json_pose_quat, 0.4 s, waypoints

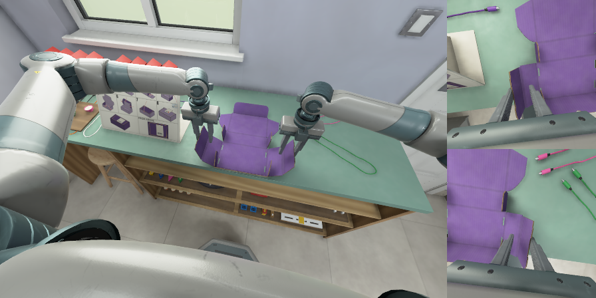R 554 -160 891, 0 0 -100, -1 -100 0, 43. L 555 183 891, 0 0 -100, -1 -100 0, 43. Base. Head 11 54. Camera 128 15 1450, 57 12 -82, 20 -98 0
{"right": {"position": [0.554, -0.160, 0.891], "rotation": [0.001, 1.000, -0.004, 0.000], "gripper": 0.043}, "left": {"position": [0.555, 0.183, 0.891], "rotation": [0.002, 1.000, -0.004, 0.001], "gripper": 0.043}, "base": [0.000, 0.000, 0.000], "head": [0.200, 0.950]}

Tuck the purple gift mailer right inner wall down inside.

{"right": {"position": [0.551, -0.165, 0.929], "rotation": [0.001, 1.000, -0.004, 0.004], "gripper": 0.041}, "left": {"position": [0.561, 0.189, 0.929], "rotation": [0.003, 1.000, -0.004, -0.005], "gripper": 0.044}}
